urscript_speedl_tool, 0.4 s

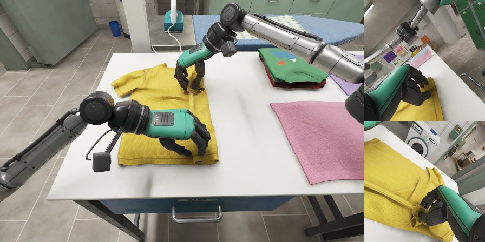R 25 355 451, 1 100 0, -100 1 9, 12, tips 15 33 124, 21 60 125, 4 61 125, -12 59 122, -28 61 110. L 27 355 207, 42 91 1, -91 42 0, 15, tips 15 -32 124, 21 -62 125, 4 -62 125, -13 -61 121, -28 -63 109. Base. Head 0 42. Camera 1282, 0 76 65, 100 0 0

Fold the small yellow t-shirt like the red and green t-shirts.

speedl(in_tool([0.006, 0.058, -0.004, 0.00, 0.00, 0.00]), a=5) # right
rq_move(186) # right
set_thumb([0.003, -0.007, 0.000]) # right
set_index([0.000, 0.012, 0.000]) # right
set_middle([0.000, 0.009, 0.000]) # right
set_ring([0.000, 0.017, 0.000]) # right
set_little([0.001, 0.018, 0.000]) # right
speedl(in_tool([0.000, 0.056, -0.026, 0.00, 0.00, 0.00]), a=5) # left
rq_move(176) # left
set_thumb([0.002, 0.006, 0.000]) # left
set_index([0.000, -0.014, 0.000]) # left
set_middle([0.000, -0.014, 0.000]) # left
set_ring([0.000, -0.017, 0.000]) # left
set_little([0.000, -0.017, 0.000]) # left
set_base([0.000, 0.000, 0.000])
set_head([0.00, 0.00])
